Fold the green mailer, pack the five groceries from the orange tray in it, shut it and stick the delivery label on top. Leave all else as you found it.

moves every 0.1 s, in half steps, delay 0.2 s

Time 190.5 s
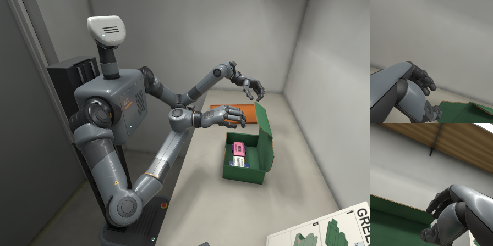C532 R544597401584554509553424464033t516522624i526572625m506571625r485571621e450627333 L584601468516557419402500481032t517477624i526429625m506429625r485429621e485634519

R540508413547488534500e460476470
R568510411548490532500e491472478
R587510410546490531500
R593508407546490531500
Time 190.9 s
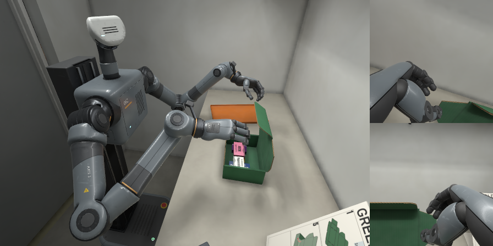C532 R544599383565564540574458448033t516522624i526571625m506571625r485571621e435623324 L584601468516557419402500481032t517477624i526429625m506429625r485429621e485634519

R588506412544492529500
R553502445528496516500
R519500481
hold
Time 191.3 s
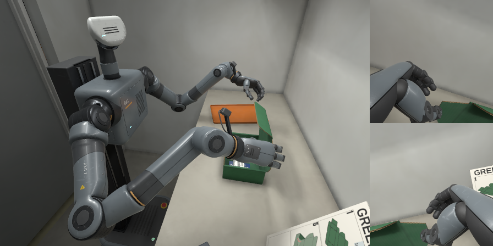C532 R562601365546559567584496446033t516522624i526571625m506571625r485571621e441615321 L585601468516557420402500481032t517477624i526429625m506429625r485429621e485634519

hold
hold
hold
hold
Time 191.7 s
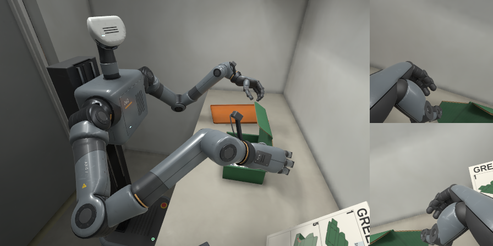C532 R564600363545557569584499446033t517522624i526571625m506571625r485571621e443614321 L584601468516557420402500481032t517477624i526429625m506429625r485429621e485634519

R500502500
hold
hold
hold
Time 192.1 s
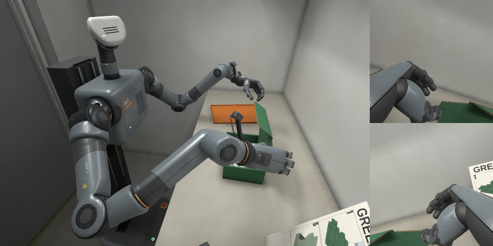C532 R565601363545557569584499446033t517522624i526571625m506571625r485571621e443614321 L585601468516557420402500481032t517477624i526429625m506429625r485429621e485634519

R507514517 L505514481
R515528537500502498500 L510528463500502498500
R518534543500504498500 L513532457
R516534543498504498500 L513534457498502498500
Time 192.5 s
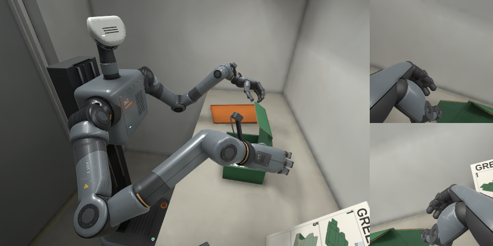C532 R566603365545557569584499446033t517522624i526571625m506571625r485571621e443615321 L585603465515557420402500481032t517477624i526429625m506429625r485429621e485634519

R514534543 L511532457499502496500
R512530538500502498500 L508530459
R509518524500502498500 L506518475
R503506509
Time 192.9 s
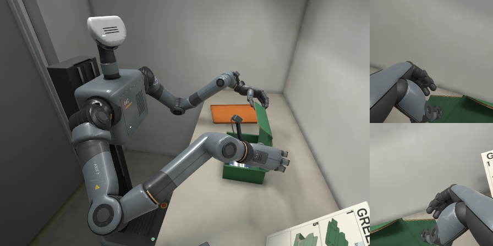C532 R569610375547557568583498444033t517522624i526571625m506571625r485571621e447621327 L588611455515557419401503483032t517477624i526429625m506429625r485429621e485636514

L498500500
hold
R500500500
hold
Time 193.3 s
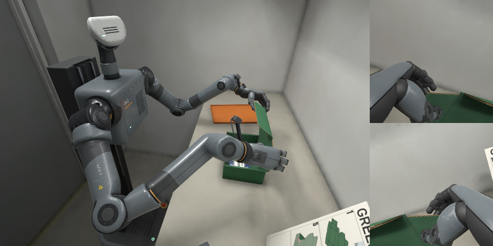C532 R570612377548556567582497443033t517522624i526571625m506571625r485571621e448623329 L588612453516557419401503483032t517477624i526429625m506429625r485429621e485637512

L500498500
L498498502
L496498501
hold
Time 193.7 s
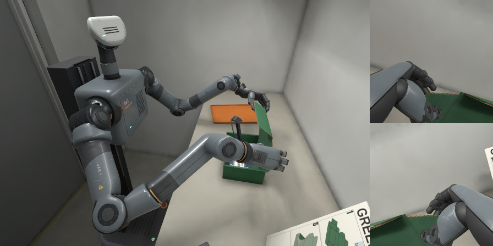C532 R570612377548556567582497443033t517522624i526571625m506571625r485571621e448623329 L588612453516557419401503483032t517477624i526429625m506429625r485429621e485637512

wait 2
Rt500506500i500495500m500495500r500496500 Lt500495500i500505500m500505500r500505500
Rt500507500 Li499506500m500506500r501506500
Rt500507500i499495500m500495500r500496500 L500498500t500495500m500506500
Rt500506500i499495500m500495500r500496500 Lt500496500i499506500m500506500r501506500
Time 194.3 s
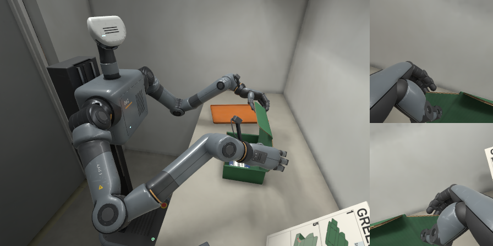C532 R570612377548556567582497443031t517523624i526570625m506570625r485571621e448623329 L588612453516557419401503483030t517477624i526430625m506430625r485430621e485637512

Rt500505500i499495500m500495500r500495500 Lt500496500i499506500m500506500r501506500
Rt500505500i499494500m500495500 Lt500496500i499506500m500506500r501506500
Rt500505500i499494500m500494500r500495500 Lt500496500i499506500m500506500r500500499
Rt500505500i499494500m500495500r500495500 Lt500496500i499506500m500506500
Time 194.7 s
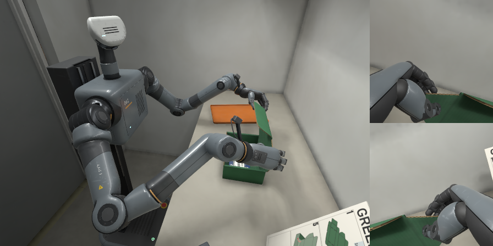C532 R570612377548556567582497443016t517531624i525564625m506563625r486566621e448623329 L588612453516557419401503483016t517471624i525438625m506438625r486437621e485637512

Rt500506500i499494500m500494500r500495500 Lt500496500i499507499m500506499r500498500
Rt500501500i499494500m500494500r500501500 Lt500495500i499506499m500500499
Ri500495499m500494499 Lt500495500m500499499
Rt501508497m500499498r500498499 Lt500499499i500501500m500502499
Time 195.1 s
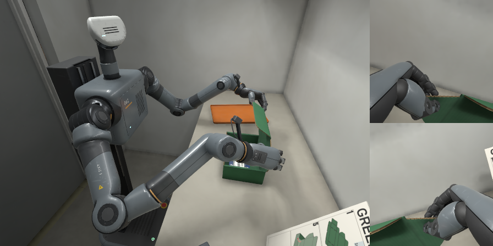C532 R570612377548556567582497443005t516536624i524557625m506557625r486561621e448623329 L588612453516557419401503483005t517466624i524445625m506444625r486438621e485637512

Rt502515495i500495497m500498497r500498499 Lt500494497i500504498m500506498r500502499
Rt502520493i500494497m500497498 Lt501489496i499507497m500508498
Rt502517494m500495498r500498499 Lt502486495i499508497r500502499
Ri499493497
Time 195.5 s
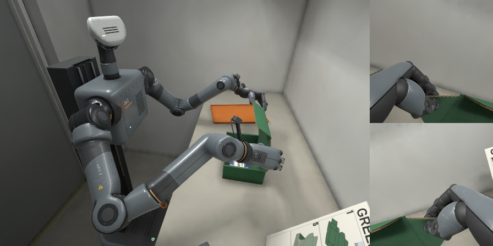C532 R570612377548556567583497444000t517537624i524552624m506556625r486561621e448623329 L588612453515557419401503483001t517464623i524448624m506444625r486438621e485637512

Lt502486495m500506497
hold
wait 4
Le500494516
Le501478545
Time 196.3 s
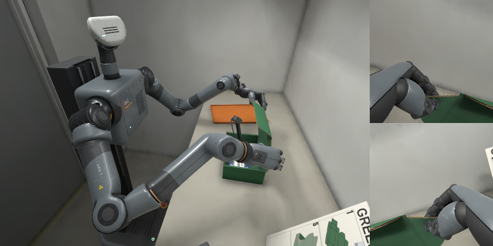C532 R570612377548556567583497444000t516539623i524552624m506556625r486561621e448623329 L588612453516557419401503483000t517463623i524449624m506446625r486440620e485637512

Le502464567
Le501456571
Le502450569
Le502444565
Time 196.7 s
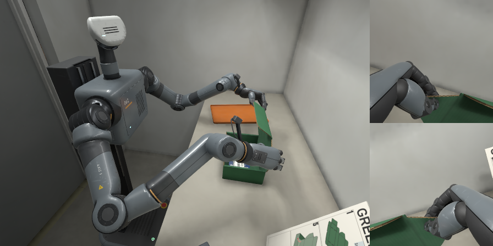C532 R570612377548556567583497444000t516539623i524552624m506556625r486561620e448623329 L588612453515557419401503483000t517463623i524449624m506446625r486440620e485633521

Le503440559
Le504436551
L500498500e503434545
Le504434539
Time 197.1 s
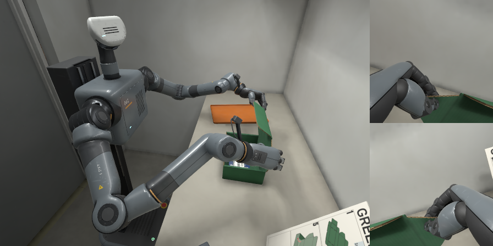C532 R570612377548556567583497444000t516539623i524552624m506556625r486561620e448623329 L588612453515557419401503483000t517463623i524449624m506446625r486440620e486621534

Le503434535
Le501432531
R493500503500514500500 L494500501500488500500e496472516
R487502508500534500500 L482500501500468500500
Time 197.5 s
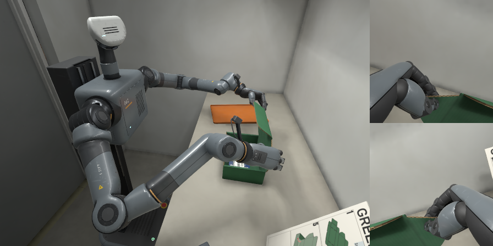C532 R570612377548556567583497444000t516539623i524553624m506556625r486561620e448623329 L588612453515557419401503483000t517463623i524449624m506446625r486440620e487607543

R482502511502546500500e508538538 L474502498498454500500
R481502515502550500500e518534543 L472502496498448500500
R481502521502552500500t503515495m500494497e527530551 L471502490498448500500
R480502527502552498500e536526556 L468500483498450500500
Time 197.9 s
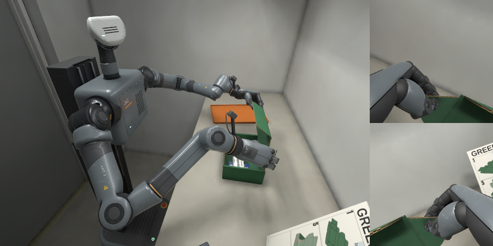C532 R568612378564556553565497424000t516539623i524552624m506557625r486562621e449629334 L584612453535556425409503459000t516463623i524449624m506445625r486440620e485609543

R480502537502550498500e545518562 L465502475498450502500t504488496m500508496
R483502544502548500500e554510569 L465500464498450502500
R492500551502544500500e558502572 L468500455498456500500i499509496
R500500555502536500500t502512496i499489496e556496569 L478500448498464500500e546508422
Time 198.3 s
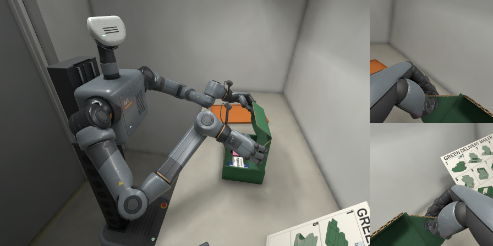C532 R564612383579555526532498405000t517540623i524554624m506556624r486560620e456634345 L579612451561556443431502428000t517462622i524448625m506445625r486440620e488619534

R489508547499524494500e526502544 L473508462497476493500t502488496m500504499e527502456
R469522532496508483500i499489496m500497499e483518507 L462520486496490485500
R457534520495500479500e456526483 L451532503495500479500t500487496i499510496m500501500e462530523
R457540518493498479500 L453538505495502477500e446544522
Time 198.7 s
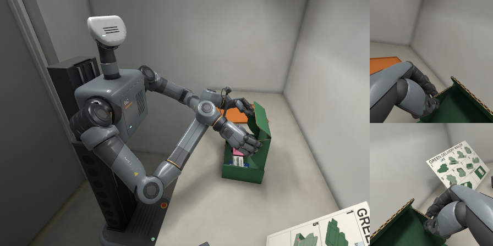C532 R561613390586551506508498400000t518540624i524556625m506553623r486559620e465634358 L573613444575551458450502413000t519463623i524447625m506449623r486440620e496622520

R463546515493496479500t499513495m500498499e446526484 L461542504495502477500e441548517
R465550515495496479500e438534495 L465546503495502477500e437546515
R468556513495498479500e440530497 L465552503495502477500e437542513
R472558512493498477500 L469554501495502477500e438538509
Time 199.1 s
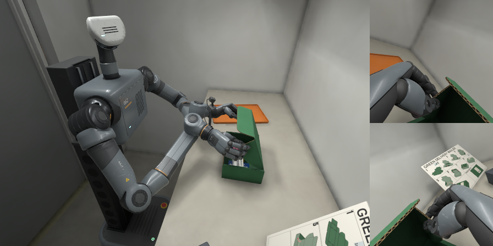C532 R552619393594535504507492401000t518540624i524556625m506553623r486559620e455640354 L563620447583535457451508413000t518463623i524447625m506449624r486440620e486630524

R482548509494496483500 L480542499496502483500e455528503
Le480512501
L501506494
Lm500500501
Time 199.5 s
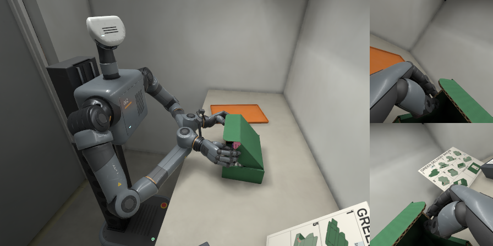C532 R546627394598520503506488401000t518540624i524556625m506554624r486559620e444644352 L557628448587521456453512413000t518463623i524446625m506449624r486440620e473638527

R503508505 L501502496502502500500t500487495m500499500
Lt500494498i500505498m500500499
Rt498513495m500499500 L502500498t500501500i500500499m500500499e490508497
L491496507i500499500m500499500r500499500e474514500
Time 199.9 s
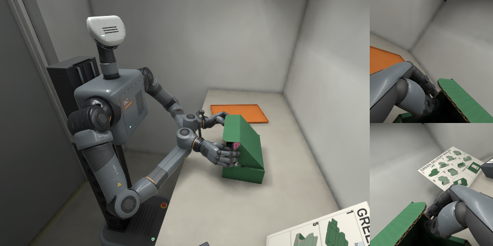C532 R546627394598520504506488401000t518540624i524556625m506554624r486559620e444644352 L557628448587521455452512413000t518463623i524446625m506448624r486440620e473638527

L471492516t500502500i500499500m500498500r500498500e456518508
Rt499512495i499486494m500498499 L466486537t500502500i500499500m500498500r500497500e440512521
Ri499487495 L475480561t500504500i500498500m500497500r500496500e435498541
L498468568506510503500t500509500i501491500m500489501r499490501e445480554
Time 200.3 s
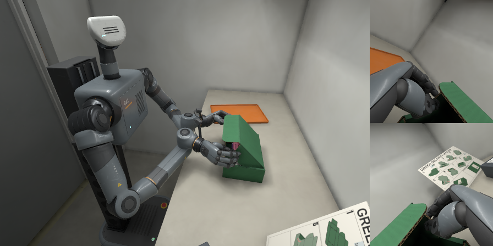C532 R546628394598520504506488401000t517540623i524556625m506554624r486559620e444644352 L554627450587522455452512413003t518464623i524443625m506446624r486439620e467641527

L524456556513526508500t500513500i501486500m500484501r499486501e471454570
L541444537520540513500t499517500i502483499m500485500r499486501e505422584
L549434522526550516500t499518500i502482500m500482500r498483500e527390587
L544434501528554516500t500515500i501485500m500484500r499485500e539372577
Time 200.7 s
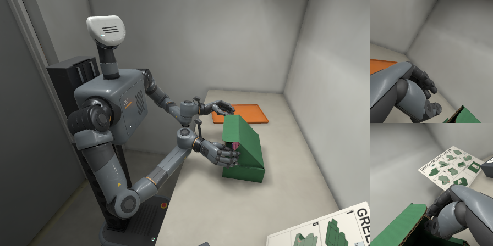C532 R546628394598520504507488401000t517539623i524555625m506554624r486559620e444644352 L555619463579529445440516422025t518475624i525433625m506434625r485427621e457636539

L533438483528556516500t500508500r499490500e543356561
L515448456528556516500r500497500e551356538
L495458428528556516500t500501500m500498500r500502500e559368513
L479468410528554518500r500504500
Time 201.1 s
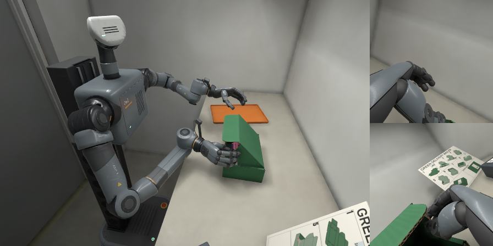C532 R546628395598520504507488401000t517539623i524555625m506554624r486559620e444644352 L562607460546550427412519457058t517491624i527416625m506416624r484410621e464609555

L473472401528554518500
L471478396528552516500
L472488393526548516500r500501500
L475514397519536511500
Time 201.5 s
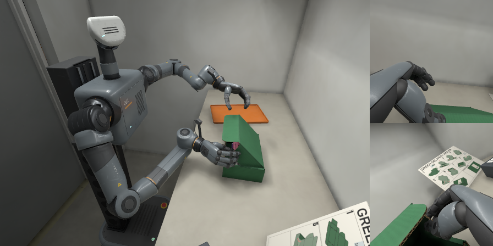C532 R546628395598521504507488401000t517539623i524555625m506554624r486559620e444644352 L556600440508569428401512500060t517492624i527415625m506415624r484414621e479586554

L480546404511520506500
Ri499487494m500499500 L488546433504508503500
L494522471
L499506496500500500500
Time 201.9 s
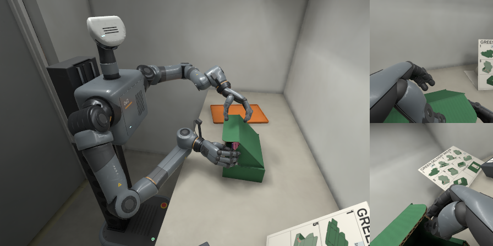C532 R546628394598521504507488401000t517539623i524555625m506554624r486559620e444644352 L550606419488577437403503523060t517492624i527415625m506415624r484414621e496589540

Rt500514495i499488495m500501500
hold
L502512500500498498500
Rm500497498 L500528502499498496500
